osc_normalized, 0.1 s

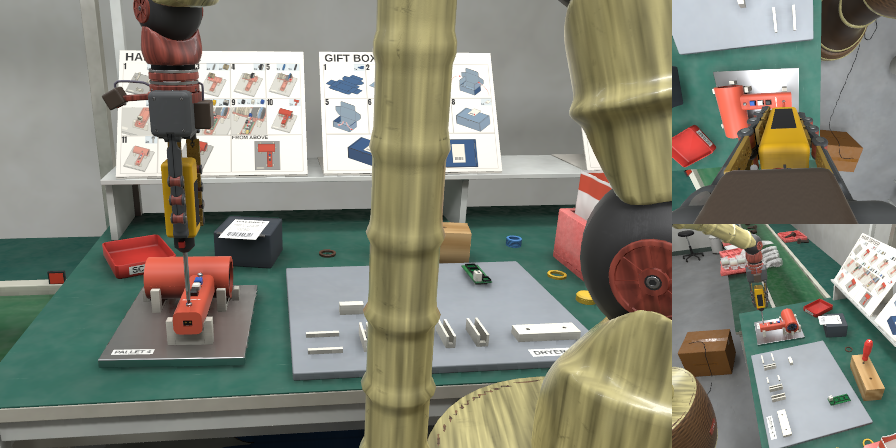R 390 504 215, 0 0 -100, -99 -17 0, 41. Base. Camera -377 196 475, 94 11 -32, 12 -99 1

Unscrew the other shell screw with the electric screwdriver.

[0.000, 0.000, 0.000, 0.000, 0.000, 0.000, 0.52, 0.000, 0.000, 0.000]
